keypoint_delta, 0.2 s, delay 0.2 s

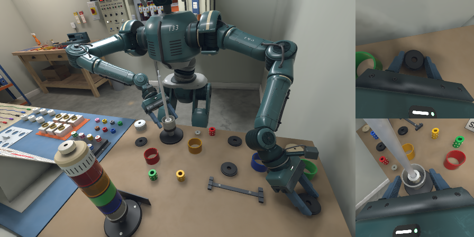R -96 413 543, 48 67 -57, -77 1 -64, 74. L 298 483 212, 52 66 -54, -73 1 -69, 54. Base. Camera 500, -8 60 80, 99 13 0

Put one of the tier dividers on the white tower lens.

R460474522500499501501499500 L499467503500501502495501494 B500500500
